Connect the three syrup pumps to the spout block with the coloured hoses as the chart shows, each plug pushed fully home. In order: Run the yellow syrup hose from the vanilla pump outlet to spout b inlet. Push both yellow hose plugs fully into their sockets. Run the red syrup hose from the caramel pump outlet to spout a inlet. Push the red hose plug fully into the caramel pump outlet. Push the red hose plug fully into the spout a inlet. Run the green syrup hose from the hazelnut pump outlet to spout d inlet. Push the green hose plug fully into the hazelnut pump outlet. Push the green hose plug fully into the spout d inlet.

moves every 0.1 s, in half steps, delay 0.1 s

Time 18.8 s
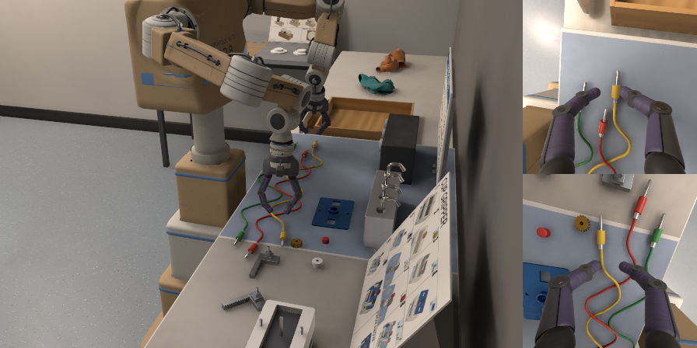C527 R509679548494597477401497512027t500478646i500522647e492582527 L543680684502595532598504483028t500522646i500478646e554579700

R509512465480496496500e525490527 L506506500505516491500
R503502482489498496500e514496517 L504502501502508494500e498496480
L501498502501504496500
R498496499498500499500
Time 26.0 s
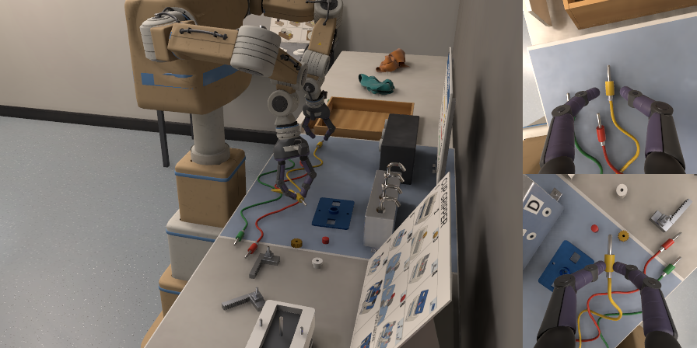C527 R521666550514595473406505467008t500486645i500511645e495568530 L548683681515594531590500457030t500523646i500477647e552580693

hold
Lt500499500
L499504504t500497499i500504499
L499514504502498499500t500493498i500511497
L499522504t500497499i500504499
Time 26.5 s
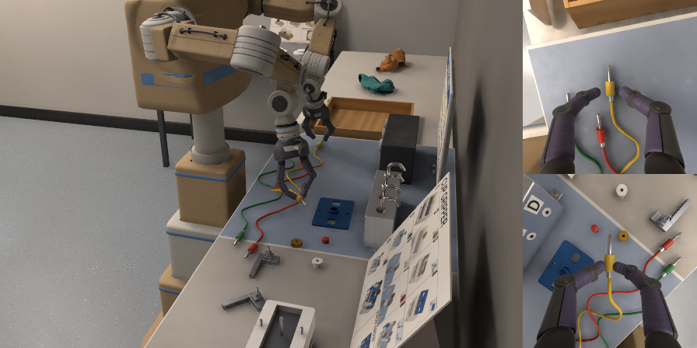C527 R521666550514595473406505467008t500486645i500511645e495568530 L548685681515594532591500458023t500520645i500481646e552581692

L497526503t500493498i500509497
L498522501t500503501i500495502
L498514501
L498508501
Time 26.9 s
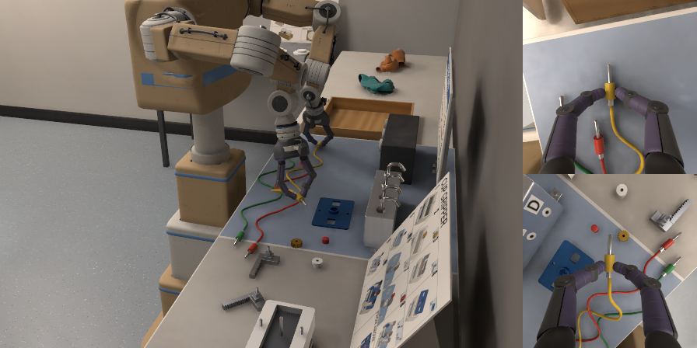C527 R521666550514595473406505467008t500486645i500511645e495568530 L548690681515593533591500458019t500519645i500483646e551585691

hold
hold
Lt500496500i500504500
hold
Li500505500
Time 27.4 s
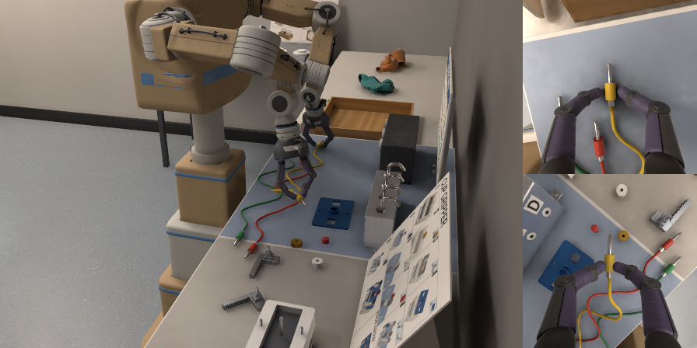C527 R521666550514595473406505467008t500486645i500511645e495568530 L548690681515593533591500458021t500519646i500481647e551586691

Lt500496500i500505500
Lt500496500i500505500
Li500505500
Lt500495498i500509497
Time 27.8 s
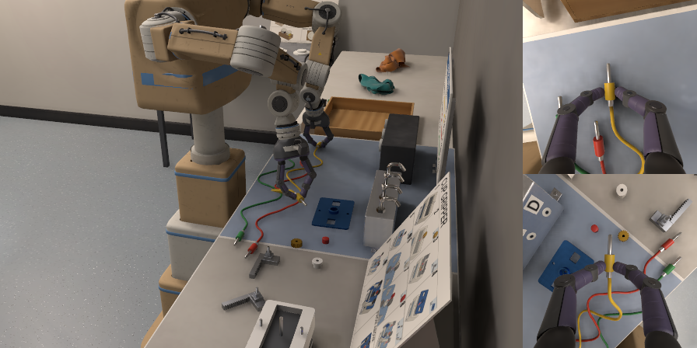C527 R521666550514595473406505467008t500486645i500511645e495568530 L548690681515593533591500458013t500515646i500485647e551586691

Lt500481491i500529485
Lt500470481i500543469
Lt500466478i500546463
Lt500468480i500544467
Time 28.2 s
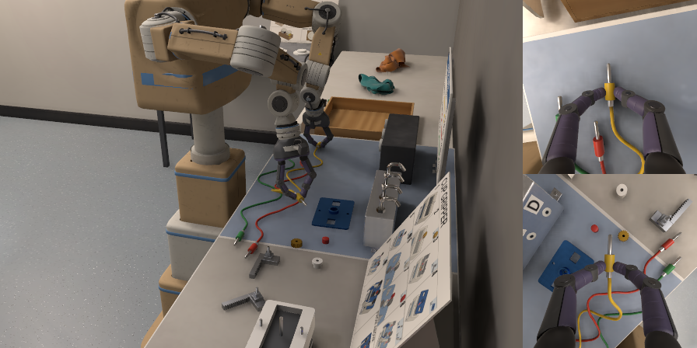C527 R521666550514595473406505467008t500486645i500511645e495568530 L548690681515593532591500458008t500513645i500488646e551586691

Lt500474486i500538475
Lt500480490i500531482
Lt500485493i500524488
hold
R499496504
R506496508500494500500 L501488502500502500500
R514494515501488498500 L504478501500506500500
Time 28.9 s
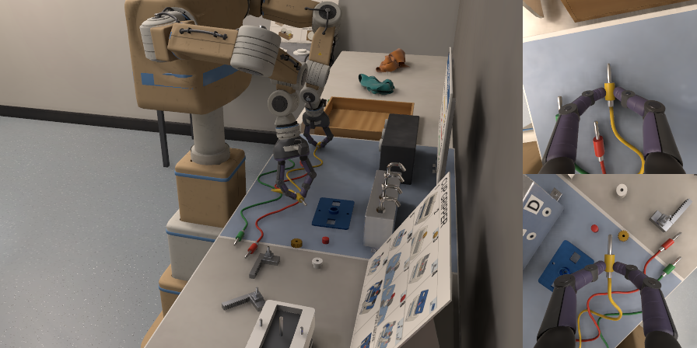C527 R521666550514595473406505466008t500486645i500511645e496568530 L548690681515593532591500458009t500513645i500488646e551585691

R522492524502482499500 L506468500500520500500
R529492528502478499500 L509462499499532502500
R531492528501478496500 L515460498498536501500
R531492528501478496500 L520462498500536500500
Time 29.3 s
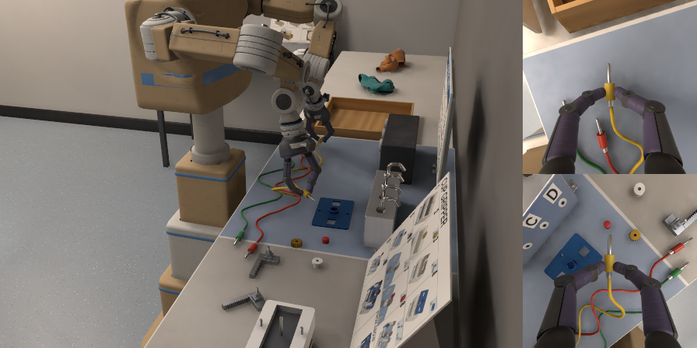C527 R527665555519595477412506453008t500486645i500511645e497567533 L550683681520594529582500442009t500513645i500488646e553578694

R530492530503478497500 L524466497500538500500e504460507
R531492528503476497500 L528470496500538500500e505466516
R529492528503476497500e499500502 L531476495500536500500e506474523
R531494528503478497500e507498511 L535480494499536502500e506484533
